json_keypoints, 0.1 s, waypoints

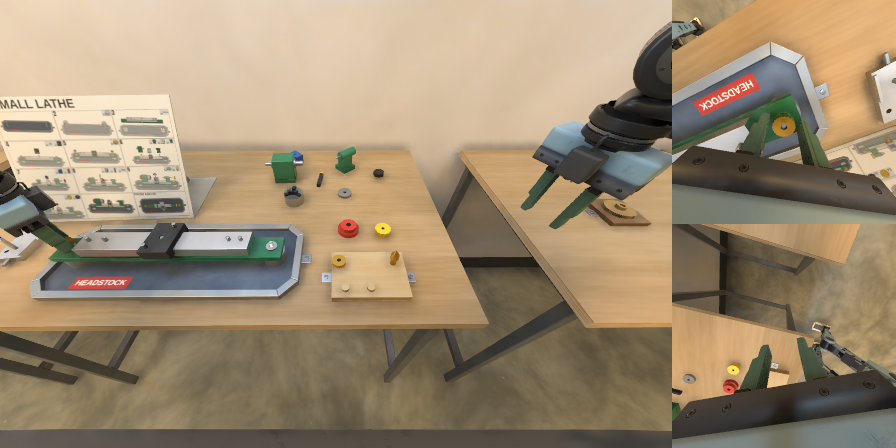R 466 -337 190, 1 1 -100, -89 -46 -1, 37. L 502 580 69, 1 0 -100, 60 80 0, 40. Base. Head 0 46. Camera 198 0 441, 69 0 -72, 0 -100 0
{"right": {"points": [465.4, -338.5, 310.5, 491.4, -324.0, 190.8, 441.0, -350.0, 190.2]}, "left": {"points": [500.7, 580.5, 189.4, 520.6, 603.9, 69.6, 484.2, 555.8, 69.3]}, "base": [0.0, 0.0, 0.000], "head": [0.001, 0.808]}

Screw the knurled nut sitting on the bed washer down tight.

{"right": {"points": [465.2, -338.0, 310.9, 491.7, -324.1, 191.2, 440.9, -349.4, 190.5]}, "left": {"points": [500.5, 581.7, 188.9, 493.9, 610.0, 68.6, 510.8, 552.1, 69.2]}, "base": [0.0, 0.1, 0.000], "head": [-0.009, 0.808]}
